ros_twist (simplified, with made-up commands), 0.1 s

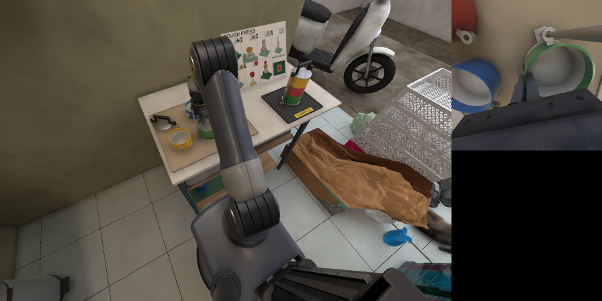R 584 -89 55, 0 0 -100, -99 -10 0, 4. Base. Camera 2 118 718, 46 -27 -84, -51 -86 0

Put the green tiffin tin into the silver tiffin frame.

twist: {linear: {x: -0.004, y: -0.002, z: 0.000}, angular: {x: -0.02, y: 0.03, z: 0.01}}
gripper: {position: 0.026}
cmd_vel: {linear: {x: 0.000, y: 0.000}, angular: {z: 0.00}}
